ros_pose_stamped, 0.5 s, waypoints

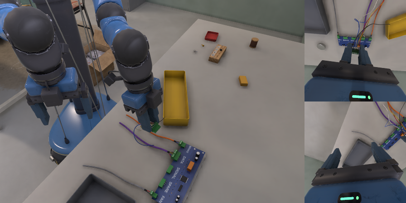R 684 30 1060, 0 0 -100, 14 99 0, 94. L 724 227 996, 17 13 -98, -58 82 1, 24. Camera 1082 120 1465, -66 21 -72, 31 95 -1
right_pose: {position: {x: 0.6844, y: 0.0300, z: 1.0597}, orientation: {x: -0.071, y: -0.998, z: -0.001, w: 0.001}}
right_gripper: {position: 0.0940}
left_pose: {position: {x: 0.7243, y: 0.2274, z: 0.9964}, orientation: {x: -0.300, y: 0.948, z: 0.035, w: 0.099}}
left_gripper: {position: 0.0238}

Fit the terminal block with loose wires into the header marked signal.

right_pose: {position: {x: 0.6841, y: 0.0305, z: 1.0598}, orientation: {x: -0.071, y: -0.998, z: -0.001, w: 0.001}}
left_pose: {position: {x: 0.7530, y: 0.2389, z: 1.0006}, orientation: {x: -0.348, y: 0.931, z: 0.036, w: 0.102}}
left_gripper: {position: 0.0003}
